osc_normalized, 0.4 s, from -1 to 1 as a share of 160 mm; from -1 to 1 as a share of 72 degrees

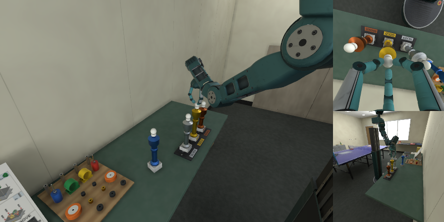R 465 -381 298, 0 0 -100, 30 95 0, 24, tips 0 -21 154, 17 10 152, -17 10 152. Base. Camera 159 461 697, 47 -75 -47, -85 -53 1

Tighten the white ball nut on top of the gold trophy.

[0.001, 0.000, 0.003, -0.001, -0.004, 0.618, 0.69, 0.000, 0.019, -0.009, -0.006, -0.008, 0.001, 0.000, 0.000, 0.000, 0.000, 0.000, 0.000]
